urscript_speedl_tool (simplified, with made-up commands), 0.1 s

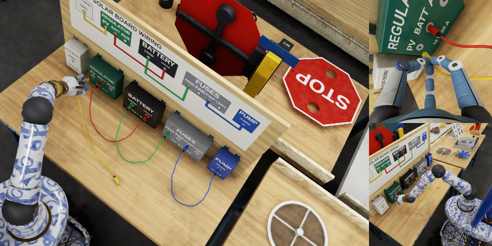R -180 1437 941, 46 62 64, -35 78 -51, 4, tips 0 -10 146, 9 3 146, -10 4 146. Base. Camera 1523, 18 86 47, 98 -21 0

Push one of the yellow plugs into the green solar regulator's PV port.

speedl(in_tool([0.002, -0.015, 0.026, 0.06, 0.05, 0.02]), a=5)
rq_move(255)
set_thumb([0.000, 0.000, 0.000])
set_index([0.000, 0.000, 0.000])
set_middle([0.000, 0.000, 0.000])
set_base([0.000, 0.000, 0.00])
